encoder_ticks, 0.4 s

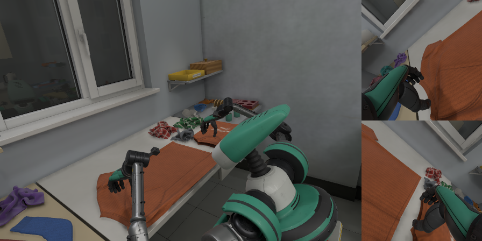R joints 125 75 -61 113 80 -88 35, 583 -316 905, 8 0 -100, 100 0 8, 55, tips 15 11 124, 21 82 125, 4 82 125, -13 83 121, -28 85 109. L joints 139 74 -76 114 81 -86 39, 587 294 906, 9 1 -100, -100 0 -9, 55, tips 14 -12 124, 21 -82 125, 4 -82 125, -13 -83 122, -28 -85 109. Torso joints 20. Base. Camera -57 696 1442, 60 -72 -35, -79 -61 -9
3466,2906,1357,3334,2958,1043,2452,55,15,11,124,21,82,125,4,82,125,-13,83,121,-28,85,109,3627,2887,1178,3344,2972,1075,2496,55,14,-12,124,21,-82,125,4,-82,125,-13,-83,122,-28,-85,109,20,0,0,2048

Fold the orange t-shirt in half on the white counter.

3467,2907,1357,3334,2959,1043,2451,56,15,11,124,21,83,125,4,82,125,-13,83,121,-28,84,109,3627,2887,1178,3345,2972,1073,2497,55,15,-11,124,21,-81,125,4,-81,125,-13,-83,122,-28,-85,109,20,58,-30,2049
